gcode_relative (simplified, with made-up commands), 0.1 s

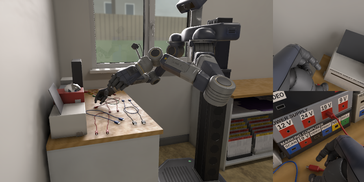R 636 -137 801, 45 58 -68, 79 -61 0, 17, tips 15 24 125, 15 69 125, 7 43 74, -10 40 66, -21 39 60. L 528 268 997, 56 -47 -69, -65 -76 -1, 18, tips 15 -24 124, 16 -70 125, 6 -43 75, -10 -40 66, -22 -39 60. Base. Camera 518 1121 1175, -11 -97 -23, -99 12 0

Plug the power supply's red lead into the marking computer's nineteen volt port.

T1 G91 G1 X3.1 Y0.6 Z-7.1 A0.0 B0.0 C0.0 S10.3
T2 G91 G1 X0.0 Y0.0 Z0.0 A0.0 B0.0 C0.0 S18.4
